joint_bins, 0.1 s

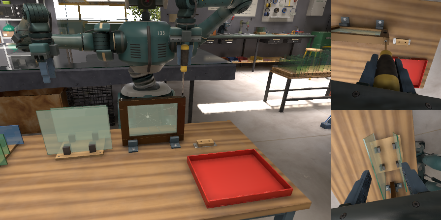R joints 103 78 -81 110 -79 110 -55, 373 -387 1072, 0 0 -100, -100 1 0, 57. L joints 133 30 -111 104 127 -87 56, 395 106 1119, -2 0 -100, 15 99 0, 29. Torso joints 378. Base. Camera 1179 -109 1279, -90 16 -41, 18 98 1

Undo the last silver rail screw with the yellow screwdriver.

128 128 128 128 128 128 128 131 134 127 120 129 132 134 166 3 128 128 128 128
